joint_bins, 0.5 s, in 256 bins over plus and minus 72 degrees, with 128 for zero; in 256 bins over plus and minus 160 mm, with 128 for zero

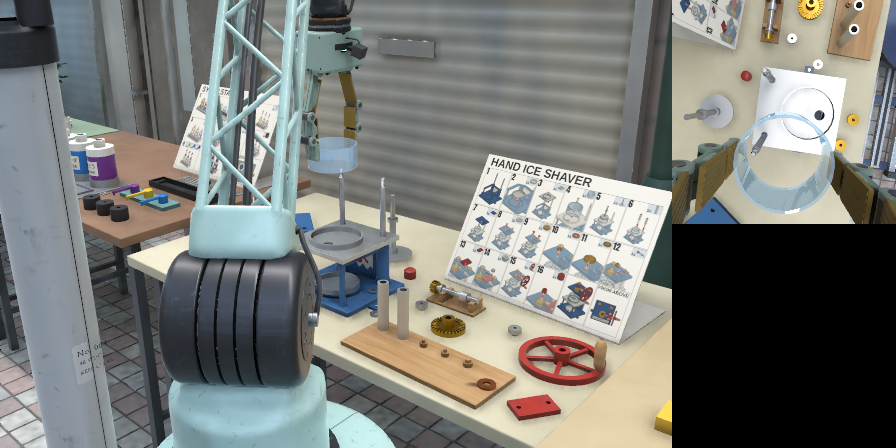R joints 53 33 89 0 57 -53, 526 -654 320, 2 -2 -100, 0 100 -2, 105. Torso joints 31. Base. Camera -507 412 686, 65 -68 -35, -73 -69 -3

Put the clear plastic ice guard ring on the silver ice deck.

129 124 145 128 116 127 138 128 128 128 128
